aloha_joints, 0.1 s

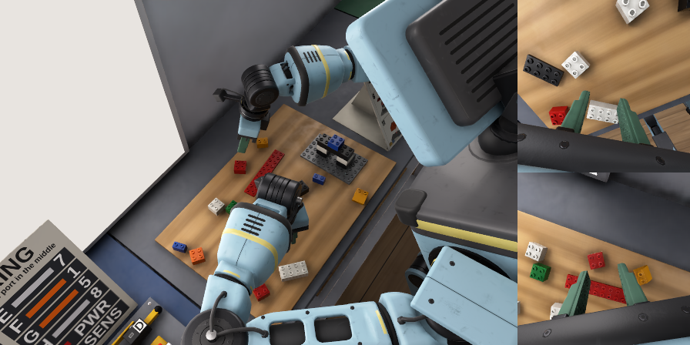R joints 113 1 -82 57 72 -78 24, 651 35 839, 22 14 -96, 53 -85 0, 41. L joints 118 49 -98 124 -97 82 36, 415 193 807, -1 0 -100, -64 -77 1, 41. Torso joints 346. Base. Camera 153 535 1741, 37 -41 -83, -79 -61 -6
[2.058, 0.849, -1.712, 2.167, -1.698, 1.439, 0.633, 0.37, 1.970, 0.021, -1.423, 1.002, 1.260, -1.369, 0.413, 0.37, 0.346, 0.000, 0.000, 0.000]

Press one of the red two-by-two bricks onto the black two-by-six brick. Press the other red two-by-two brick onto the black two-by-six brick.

[2.036, 1.001, -1.732, 2.207, -1.738, 1.420, 0.661, 0.37, 1.918, -0.013, -1.458, 0.964, 1.218, -1.280, 0.425, 0.37, 0.346, 0.000, 0.000, 0.000]
